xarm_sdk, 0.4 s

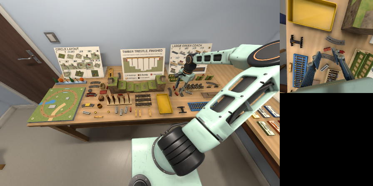R 490 -234 90, -2 -1 -100, 89 46 -2, 46. Base. Camera -5 131 699, 61 -4 -79, -6 -100 0
arm.set_servo_cartesian([489.9, -233.7, 90.3, -179.1, -0.1, 117.5])
arm.set_gripper_position(286)
base.move(0.0, 0.0, 0.0)

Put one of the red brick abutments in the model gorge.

arm.set_servo_cartesian([489.7, -234.3, 76.0, -179.5, 0.0, 117.1])
base.move(0.0, -0.1, 0.0)
